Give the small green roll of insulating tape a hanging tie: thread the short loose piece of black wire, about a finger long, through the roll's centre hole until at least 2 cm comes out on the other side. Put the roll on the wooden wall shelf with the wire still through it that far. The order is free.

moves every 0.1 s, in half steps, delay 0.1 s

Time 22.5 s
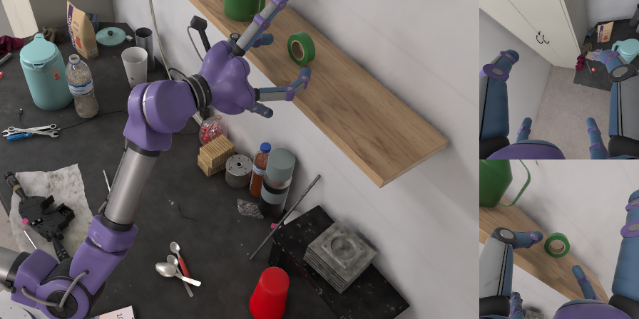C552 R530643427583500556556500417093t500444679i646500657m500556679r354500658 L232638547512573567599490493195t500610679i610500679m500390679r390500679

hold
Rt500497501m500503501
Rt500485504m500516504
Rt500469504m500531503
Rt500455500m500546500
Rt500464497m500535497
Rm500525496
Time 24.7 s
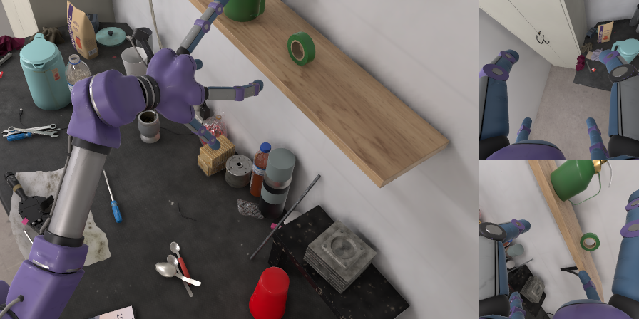C552 R500661427567539563574463444136t500418679i646500657m500574679r354500658 L232638547512573567599490493195t500610679i610500679m500390679r390500679

R476596519457474501500t500508500m500488500
R484604518459472499500t500508500m500488500
R489610521459472499500t500508500m500488500
R489612518461470495500t500508500m500488500
R492616518461470495500t500511500m500487500
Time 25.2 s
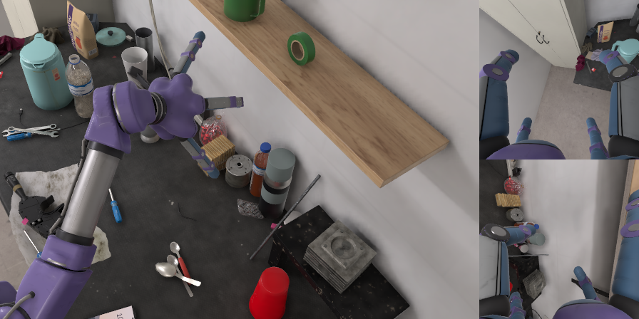C552 R495691432553560560582445482107t500430679i646500657m500557679r354500658 L232638547512573567599490493195t500610679i610500679m500390679r390500679

R492616515463470495500t500512500m500487500
R491618517465468494500t500512500m500487495
R485618511464468493500t500512500m500487489
R484616512466468493500t500513500m500489487
R485618511466468493500t500513497m500489488
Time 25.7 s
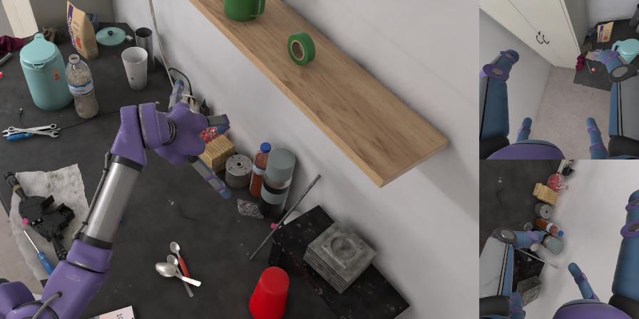C552 R492723436541575552576441526067t500450679i646500657m500537668r354500658 L232638547512573567599490493195t500610679i610500679m500390679r390500679

R483618508466468493500t500513491m500489493
R481616506468468491500t500512488m500489497
R483616505468468491500t500512487m500488499
R481618503469468493500t500512492m500495500
R483618505469468493500m500494500
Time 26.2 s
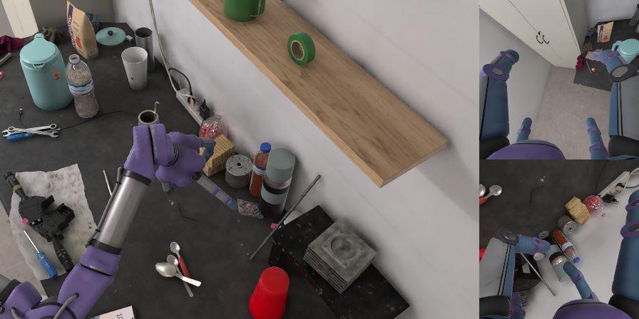C552 R487753438533585541560447561035t500468664i646500657m500523663r354500658 L232638547512573567599490493195t500610679i610500679m500390679r390500679

R484616504469470493500t500506499
R486610502469470493500t500504500
R484602501472472493500t500504500
R484592501473476494500t500506500
R486582499476478495500t500501499m500499499
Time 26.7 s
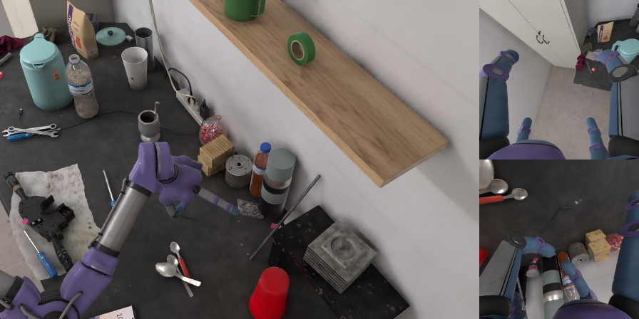C552 R483784438529592525534466588022t500478663i646500657m500520663r354500658 L232638547512573567599490494195t500610679i610500679m500390679r390500679

R487572501478480496500t500502498i498500502m500496497r501500501
R487560501482484498500t500501500i499500500m500499500r500500499
R487548501485486498500t500504499i498500501m500497498r501500501
R490532501490490498500t500505498i496500504m500494497r504500503
R496514501t500506496i494500505m500492494r506500505
